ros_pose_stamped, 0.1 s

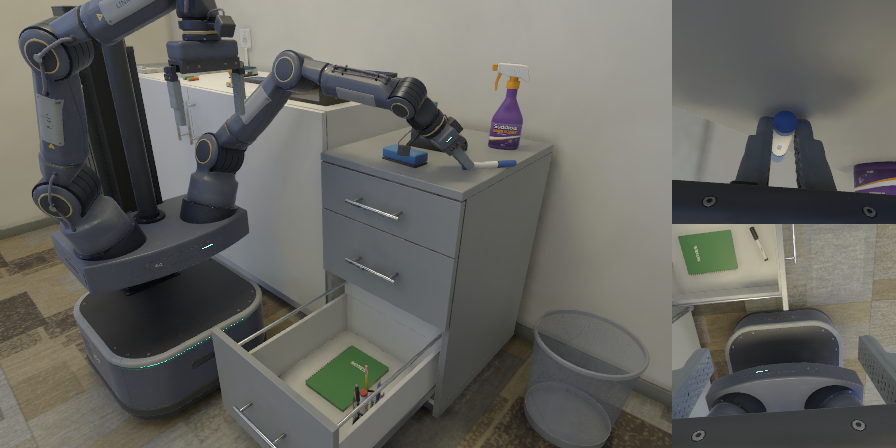R 444 -29 884, 0 0 -100, 0 -100 0, 110. L 678 501 718, 41 57 -71, -81 59 0, 16. Camera 1157 -440 1041, -63 64 -43, 72 70 -1
right_pose: {position: {x: 0.4444, y: -0.0290, z: 0.8841}, orientation: {x: 1.000, y: -0.001, z: -0.001, w: 0.001}}
right_gripper: {position: 0.1100}
left_pose: {position: {x: 0.6780, y: 0.5014, z: 0.7184}, orientation: {x: -0.419, y: 0.823, z: 0.175, w: 0.341}}
left_gripper: {position: 0.0156}

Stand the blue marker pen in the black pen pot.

right_pose: {position: {x: 0.4445, y: -0.0298, z: 0.8808}, orientation: {x: 1.000, y: -0.001, z: 0.002, w: -0.002}}
left_pose: {position: {x: 0.6781, y: 0.4999, z: 0.7246}, orientation: {x: -0.417, y: 0.824, z: 0.176, w: 0.340}}
left_gripper: {position: 0.0000}
